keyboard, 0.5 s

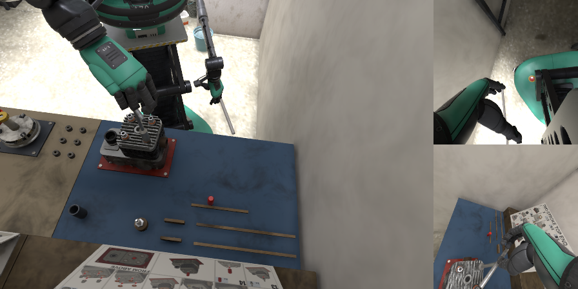R -137 393 316, -1 100 0, 82 0 -57, 24, tips 15 27 124, 24 66 126, 7 66 125, -10 40 66, -22 39 59. L -1 886 777, -44 76 48, -61 -65 46, 96, tips 15 12 123, 21 -106 124, 4 -106 125, -13 -107 122, -28 -104 102. Base. Camera 1522, 5 87 48, 100 -6 0

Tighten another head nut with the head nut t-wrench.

R> a8 r1 w3 i1 e35 x1
